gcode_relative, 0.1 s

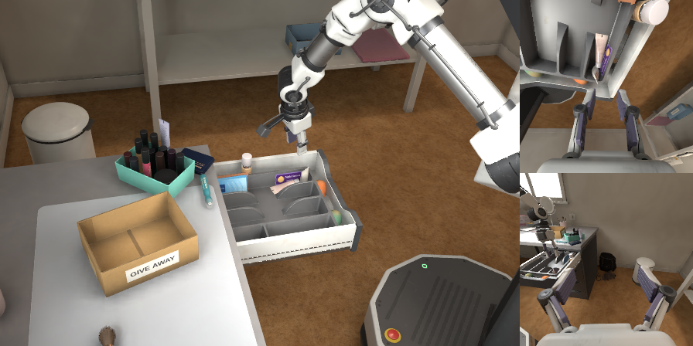R 602 -351 320, 61 79 -7, 79 -61 7, 96. L 567 113 154, 0 -28 -96, 87 -47 14, 36. Camera 129 1125 1004, 35 -66 -66, -86 -51 5

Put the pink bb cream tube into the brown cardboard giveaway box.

T2 G91 G1 X-0.1 Y1.6 Z-12.0 A4.1 B-0.1 C-1.5 S35.9
